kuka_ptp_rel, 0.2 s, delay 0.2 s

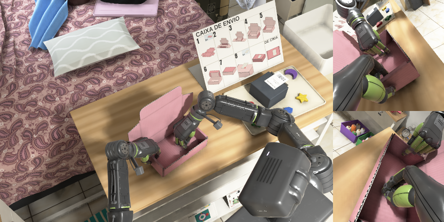R joints 57 30 -52 86 86 -77 -43, 506 -79 24, 0 3 -100, 9 100 3, 0, tips 15 49 122, 24 52 125, 5 50 124, -10 43 56, -22 42 51. L joints 59 25 -44 79 88 -86 -51, 517 78 60, 0 -8 -100, 3 100 -8, 3, tips 15 -34 124, 16 -58 124, 6 -45 63, -10 -43 56, -22 -42 51. Torso joints 335. Base. Camera -99 410 1347, 48 -33 -81, -62 -78 -5

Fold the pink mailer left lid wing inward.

L: PTP_REL {A1 0.47, A2 4.06, A3 2.33, A4 5.83, A5 -0.39, A6 0.17, A7 8.35}
L: GRIP(64.1)
L: SET_thumb({thumb_x 0.0, thumb_y 20.3, thumb_z -0.6})
L: SET_index({index_x 0.1, index_y -17.1, index_z 0.6})
L: SET_middle({middle_x 0.0, middle_y 0.4, middle_z 5.1})
L: SET_ring({ring_x 0.1, ring_y 0.9, ring_z 3.8})
L: SET_little({little_x -0.9, little_y -0.6, little_z 1.2})
